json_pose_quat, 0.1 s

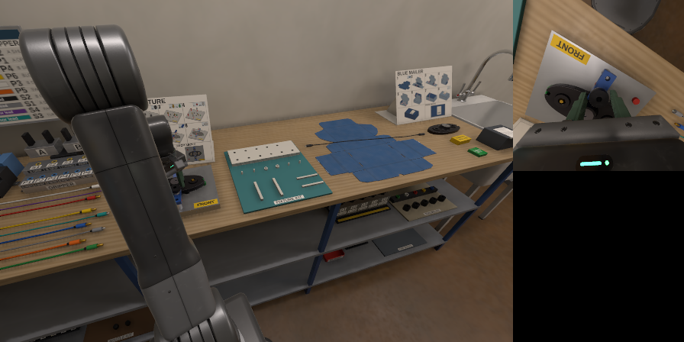R 533 -37 94, 0 0 -100, -42 91 0, 43. Camera -92 -38 627, 69 -35 -63, -45 -89 0
{"arm": {"position": [0.533, -0.037, 0.094], "rotation": [0.000, 0.216, -0.976, 0.000], "gripper": 0.043}}

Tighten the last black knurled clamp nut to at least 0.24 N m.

{"arm": {"position": [0.534, -0.036, 0.094], "rotation": [0.001, 0.453, -0.891, 0.000]}}
